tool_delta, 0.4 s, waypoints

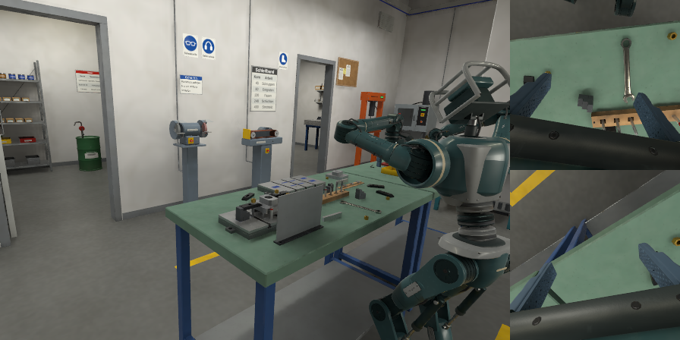R 943 346 1533, 0 100 0, -93 0 -37, 110. L 657 276 1394, 0 100 0, -93 0 -37, 110. Base. Camera 502, 1 23 97, 100 -3 0

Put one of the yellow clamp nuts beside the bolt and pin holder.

R501500499500500500500 L501500500500500500500 B525489490
